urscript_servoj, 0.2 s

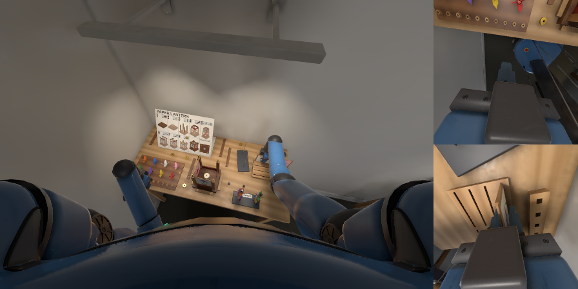R joints 13 26 48 0 -74 -91, 553 -326 60, 0 1 -100, 98 -22 -1, 18. L joints 31 -10 123 0 -112 -47, 319 360 217, 0 1 -100, -28 -96 0, 0. Torso joints 839. Base. Camera 100 0 965, 54 0 -84, 0 -100 0
servoj([0.2323, 0.4524, 0.8357, 0.0065, -1.2942, -1.5823]) # right
rq_move(207) # right
servoj([0.5388, -0.1826, 2.1419, -0.0046, -1.9567, -0.8193]) # left
rq_move(255) # left
set_torso([0.839])
set_base([0.000, 0.000, 0.0000])

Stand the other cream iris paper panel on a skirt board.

servoj([0.2323, 0.4625, 0.7970, 0.0062, -1.2620, -1.5822]) # right
rq_move(254) # left
set_base([0.000, 0.000, 0.0001])
